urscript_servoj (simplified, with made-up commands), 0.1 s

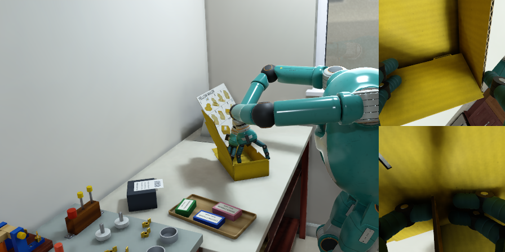R joints 96 55 -107 98 72 -44 -16, 535 -173 1, 30 8 -95, -3 100 8, 16, tips 0 -16 125, 12 19 126, -12 14 129. L joints 97 22 -85 76 104 -88 82, 405 -29 65, -29 9 -95, -94 -19 27, 104, tips 0 60 146, 12 -61 147, -12 -59 147. Torso joints 467. Base. Camera 393 1382 693, 20 -93 -30, -98 -18 -7
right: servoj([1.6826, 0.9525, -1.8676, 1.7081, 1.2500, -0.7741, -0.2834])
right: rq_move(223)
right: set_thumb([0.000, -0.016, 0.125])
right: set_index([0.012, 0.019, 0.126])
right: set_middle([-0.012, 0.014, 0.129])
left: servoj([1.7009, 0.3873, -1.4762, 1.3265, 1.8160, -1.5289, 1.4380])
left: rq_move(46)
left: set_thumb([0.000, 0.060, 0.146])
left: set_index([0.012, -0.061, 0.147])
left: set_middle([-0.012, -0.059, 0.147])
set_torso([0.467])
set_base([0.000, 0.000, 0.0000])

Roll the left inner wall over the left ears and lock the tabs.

right: servoj([1.6617, 0.9420, -1.8762, 1.6968, 1.2270, -0.7617, -0.2697])
right: rq_move(236)
right: set_thumb([0.000, -0.013, 0.126])
right: set_index([0.012, 0.016, 0.128])
right: set_middle([-0.012, 0.011, 0.128])
left: servoj([1.6836, 0.3684, -1.4525, 1.2352, 1.8794, -1.6012, 1.3255])
left: rq_move(42)
left: set_thumb([0.000, 0.061, 0.146])
left: set_middle([-0.012, -0.061, 0.147])
set_torso([0.465])
set_base([0.000, 0.000, 0.0002])
